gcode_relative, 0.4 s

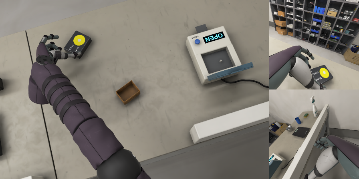R 534 14 240, 19 73 -66, 78 -52 -35, 114, tips 15 -24 137, 21 109 141, 4 109 141, -13 110 136, -28 111 118. L 479 889 76, 73 -11 -67, -16 -99 -1, 63, tips 15 12 140, 15 -96 141, 7 -35 80, -9 -32 71, -22 -32 62. Camera 201 411 1009, 25 19 -95, 47 -88 -5

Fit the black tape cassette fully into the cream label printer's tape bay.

T1 G91 G1 X0.1 Y-0.1 Z-0.1
T2 G91 G1 X26.0 Y-3.1 Z-32.4 A0.0 B0.0 C0.0 S46.7
T2 M100 (thumb) 0.1 -9.8 1.0
T2 M100 (index) 0.0 11.8 0.0
T2 M100 (middle) 0.0 0.7 -2.6
T2 M100 (ring) 0.0 0.0 -3.1
T2 M100 (little) 0.0 0.0 -1.9
